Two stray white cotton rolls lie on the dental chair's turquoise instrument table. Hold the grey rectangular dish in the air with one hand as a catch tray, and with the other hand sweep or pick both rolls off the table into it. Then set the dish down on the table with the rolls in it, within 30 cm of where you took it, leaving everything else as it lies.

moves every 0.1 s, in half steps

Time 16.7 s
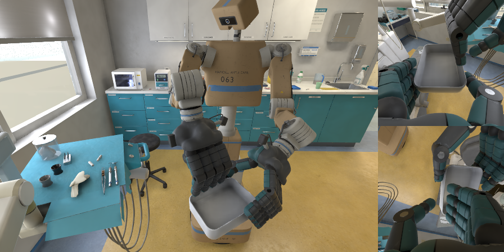C527 R508590349516596478549473417027t500472680i543525683m514525683r486525683l457525683e495556442 L535601342426553460454502589114t500569681i543429684m514429684r486429684l457429684e611575448

R415466506502480506500
R401476509505478507500
R398480510505478507500 L502496506
R398484518503476508500
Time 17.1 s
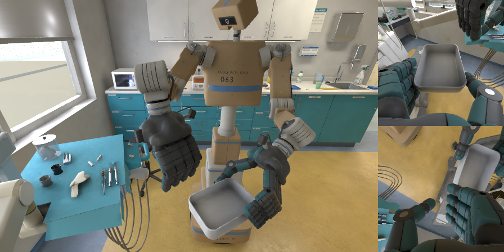C527 R486586350515598483563478426027t500472680i543525683m514525683r486525683l457525683e485547441 L534601342426554460453502589114t500569681i543429684m514429684r486429684l457429684e611575448

R401488526503476508500
R402492536503476508500
R403496542503476509500
R405500548503476509500
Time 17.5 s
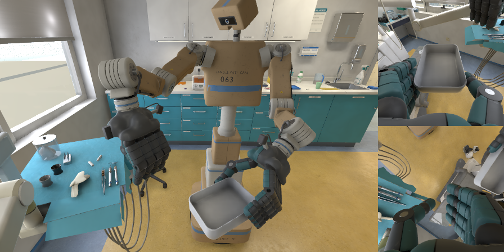C527 R464586357512599488578484439027t500472680i543525683m514525683r486525683l457525683e475541444 L534601342426553460454502589114t500569681i543429684m514429684r486429684l457429684e612576448

R408502551503476509500
R410506557503476509500
R413508560503478508500
R415510566503478508500
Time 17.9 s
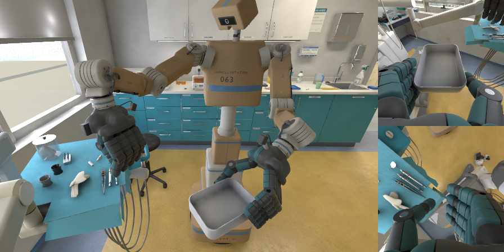C527 R443588368508599492588489454027t500472680i543525683m514525683r486525683l457525683e464542450 L534601342426554460454502589114t500569681i543429684m514429684r486429684l457429684e612575448

R418512569505476509500
R421514570505476507500
R426514572503478508500
R430520579503480508500
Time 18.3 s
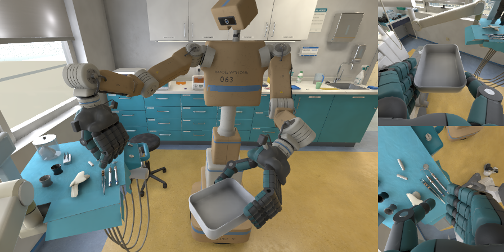C527 R425592383503600496596496471027t500472680i543525683m514525683r486525683l457525683e453547460 L534601342426554460454502589114t500569681i543429684m514429684r486429684l457429684e612575448

R433522583505480507500
R437524586505480507500
R443526586502480506500
R445528585502482506500
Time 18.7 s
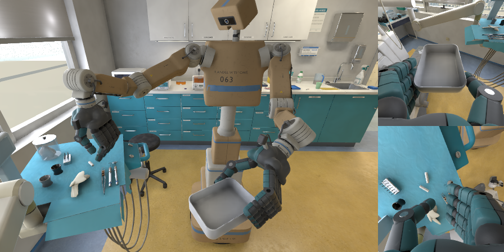C527 R411598401499600499599501486027t500472680i543525683m514525683r486525683l457525683e442552476 L534601342426554460454502589114t500569681i543429684m514429684r486429684l457429684e612575448

R449528577504484505500
R460530561504488505500
R473530543503492503500
R488524525501494502500
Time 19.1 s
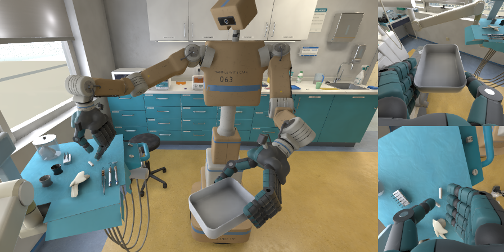C527 R403605411496600500600504494027t500472680i543525683m514525683r486525683l457525683e436555488 L534601343426553460454502589114t500569681i543429684m514429684r486429684l457429684e612575448

R496514514
R502504506
R504498505
hold
hold
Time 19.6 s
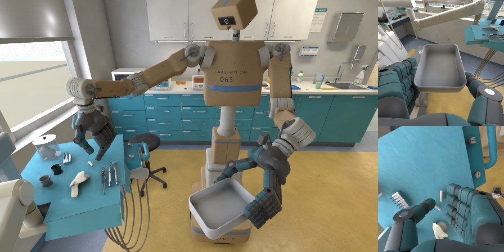C527 R402608413496600500600504496027t500472680i543525683m514525683r486525683l457525683e435556490 L535601342426554460454502589114t500569681i543429684m514429684r486429684l457429684e612575448

R502496506t500504500i500496500m500496500r500496500l500496500
R502500506t500502500i500499500m500499500r500499500l500499500
R505502507t500501500
R506504506i500500501m500500501r500500501l500500501
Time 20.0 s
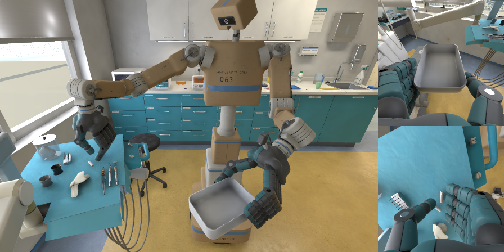C527 R402609413496600501600504496024t500474680i543524683m514524683r486524683l457524683e435556490 L534601342426554460454502589114t500569681i543429684m514429684r486429684l457429684e612575448

R506504506t500503499i500499500m500499500r500499500l500499500
R505504507t500503500i500497500m500497500r500497500l500497500
R505504509t500503499i500499499m500499499r500499499l500499499
R505504509499500498500t500500501i500498500m500498500r500498500l500498500
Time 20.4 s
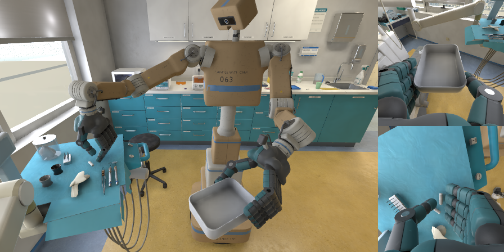C527 R403611414496600501600504496020t500476680i543522683m514522683r486522683l457522683e435557491 L535601342426554460454502589114t500569681i543429684m514429684r486429684l457429684e612575448

R505504509t500501500i500499500m500499500r500499500l500499500
R505504507t500503500i500498500m500498500r500498500l500498500
R504504505t500501500i500499500m500499500r500499500l500499500
R503504503
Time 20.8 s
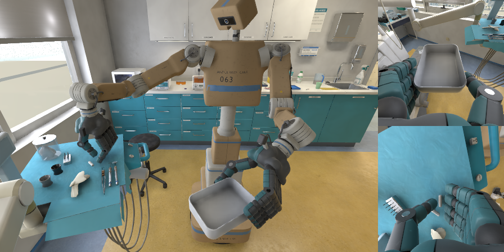C527 R403613414497600500600503496018t500477680i543520683m514520683r486520683l457520683e435558492 L534601342426554460454502589114t500569681i543429684m514429684r486429684l457429684e612575448

R503506501
R504504501
R504504499
R502504499
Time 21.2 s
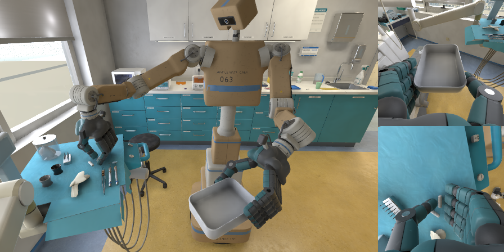C527 R403614414497600500600503496018t500477680i543520683m514520683r486520683l457520683e436559491 L535601342426554460454502589114t500569681i543429684m514429684r486429684l457429684e612575448

R502504499
R504496505 L504496505
hold
hold
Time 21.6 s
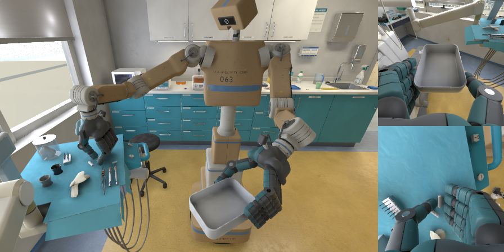C527 R403615414497600500600503496017t500477680i543520683m514520683r486520683l457520683e436559491 L535601342426554460454502589114t500569681i543429684m514429684r486429684l457429684e612575448

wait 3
R502498506
Rt500502500i500498500m500498500r500498500l500498500
Rt500504500i500495500m500495500r500495500l500495500
hold
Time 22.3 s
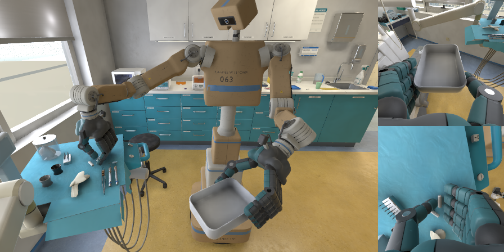C527 R403615414497600500600503496013t500479680i543518683m514518683r486518683l457518683e436559491 L535601342426554460454502589114t500569681i543429684m514429684r486429684l457429684e612575448

Rt500504500i500495500m500495500r500495500l500495500
Rt500504500i500495500m500495500r500495500l500495500
Rt500504500
Rt500504500i500496500m500496500r500496500l500496500
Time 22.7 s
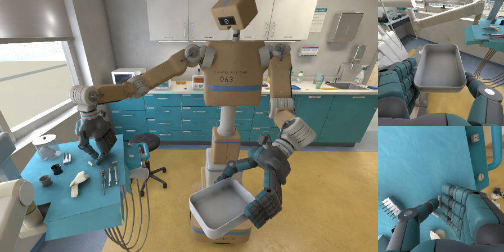C527 R403615414497600500600503496004t500482680i543512683m514512683r486512683l457512683e436559491 L535601342426554460454502589114t500569681i543429684m514429684r486429684l457429684e612575448

Rt500504500i500496500m500496500r500496500l500496500
Rt500504500i500496500m500496500r500496500l500496500
Rt500504500i500496500m500496500r500496500l500496500
Rt500504500i500496500m500496500r500496500l500496500
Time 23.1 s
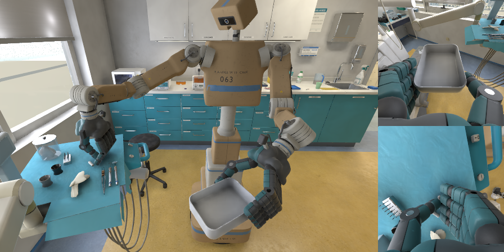C527 R403615414497600500600503496000t500486680i543508683m514508683r486508683l457508683e436559491 L535601342426553460454502589114t500569681i543429684m514429684r486429684l457429684e612575448

Rt500504500i500496500m500496500r500496500l500496500
Rt500504500i500496500m500496500r500496500l500496500
Rt500505500
hold
Rt500506500
Rt500504498
Rt500506497i500496499m500496499r500496499l500496499
Rt500507496i500495498m500495498r500495498l500495498
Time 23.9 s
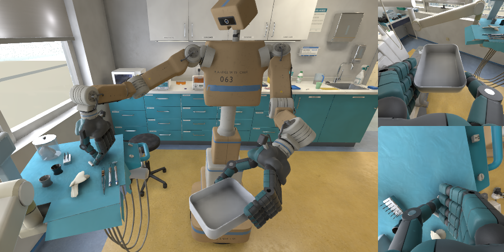C527 R403614414496600500600504496000t500488681i543505684m514505684r486505684l457505684e436559491 L535601342426553460454502589114t500569681i543429684m514429684r486429684l457429684e612575448

Rt500507497
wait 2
R503492503
R505482502
R512468498
R523456492
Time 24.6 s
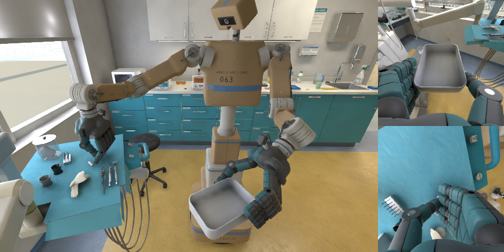C527 R404612413497600500600503496000t500488681i543505684m514505684r486505684l457505684e436558491 L535601342426554460454502589114t500569681i543429684m514429684r486429684l457429684e612575448

R536450483
R545452478
R541462479
R531472485
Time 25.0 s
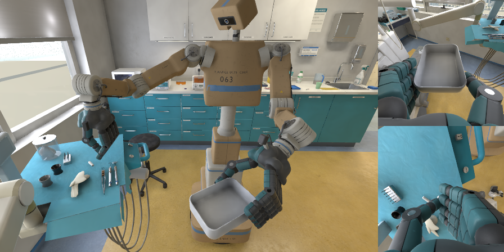C527 R412603408496600500600504496000t500488681i543505684m514505684r486505684l457505684e438557486 L535601342426554460454502589114t500569681i543429684m514429684r486429684l457429684e612575448

R517482494
hold
hold
hold
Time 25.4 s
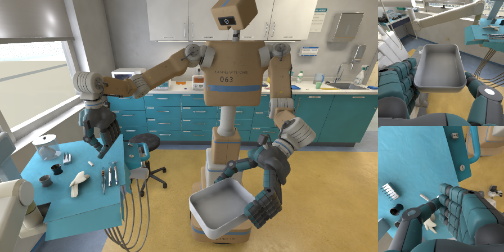C527 R413601407497600500600503496000t500488681i543505684m514505684r486505684l457505684e438557485 L535601342426554460454502589114t500569681i543429684m514429684r486429684l457429684e612575448

hold
hold
R505494502
hold
hold
